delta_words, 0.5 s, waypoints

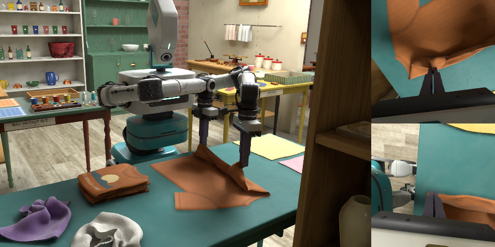R 86 511 1400, -1 100 -1, 55 0 -83, 2. L 219 486 1139, 0 100 0, -28 0 96, 4. Base. Camera 1350, 1 29 96, 100 -2 0

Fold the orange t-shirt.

R left 8 up 22 away 13 tipaway 3 tipright 5 L right 37 up 29 away 18 ccw 9 close 2 B500500500
